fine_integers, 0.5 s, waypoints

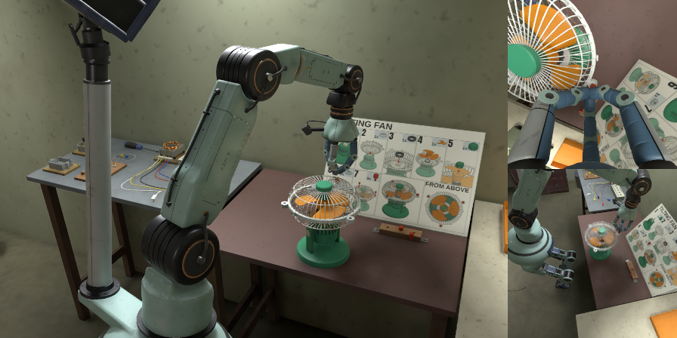R 495 -38 207, -11 -2 -99, 97 22 -11, 1, tips 0 -13 143, 6 -2 142, -6 -1 142. Base. Camera -505 -633 797, 66 60 -45, 65 -76 -5
49534,-3797,20703,-19196,-23945,1273,119,0,-1311,14296,606,-151,14247,-630,-129,14190,0,0,0

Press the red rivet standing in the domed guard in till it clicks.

49449,-3762,21188,-19093,-24031,1277,2998,0,-2071,14571,2106,954,14693,-2125,926,14643,10,1,1
